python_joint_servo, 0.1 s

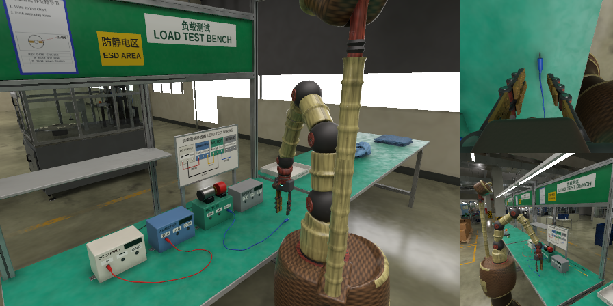R joints 56 8 37 106 0 29 49, 288 -378 74, 0 0 -100, -97 26 0, 43. Torso joints 213. Base. Camera -75 889 785, 45 -85 -29, -89 -46 -3
arm.servo_j([0.976, 0.137, 0.645, 1.855, 0.009, 0.498, 0.848])
arm.gripper.move(0.043)
torso.move(0.213)
base.move(0.000, 0.000, 0.000)

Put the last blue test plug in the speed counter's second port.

arm.servo_j([0.993, 0.149, 0.658, 1.855, -0.008, 0.472, 0.837])
